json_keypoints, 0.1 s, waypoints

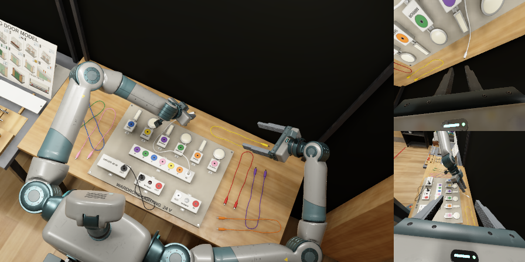R 628 -309 388, 14 80 -58, 98 -17 0, 100. L 732 -15 127, 54 -22 -81, 38 92 0, 36. Base. Camera -93 -246 1751, 42 9 -90, 42 -90 11
{"right": {"points": [611.0, -405.6, 458.2, 568.9, -299.0, 388.4, 687.1, -319.9, 388.5]}, "left": {"points": [667.5, 11.1, 225.0, 742.7, 10.5, 127.4, 721.1, -41.4, 127.3]}, "base": [0.0, 0.0, 0.000]}

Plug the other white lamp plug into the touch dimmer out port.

{"right": {"points": [609.9, -404.9, 459.3, 569.0, -298.5, 388.5, 687.0, -320.6, 388.9]}, "left": {"points": [723.3, 53.6, 149.3, 805.3, 20.3, 63.5, 768.4, -22.0, 63.1]}, "base": [0.3, -0.6, 0.000]}
